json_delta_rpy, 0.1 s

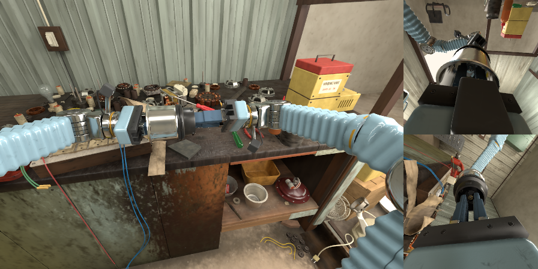R 444 -73 192, 2 100 1, -60 0 80, 17. L 444 -10 190, -10 -99 -2, 98 -10 16, 20. Camera 59 -16 417, 81 -15 -57, -18 -98 0

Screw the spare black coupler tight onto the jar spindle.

{"right": {"position": {"x": 0.0, "y": 0.0, "z": 0.1}, "rotation": {"roll": -0.3, "pitch": 11.4, "yaw": -0.1}}, "left": {"position": {"x": -0.1, "y": 0.0, "z": 0.2}, "rotation": {"roll": -0.1, "pitch": -11.7, "yaw": -0.1}, "grip": 0.11}}
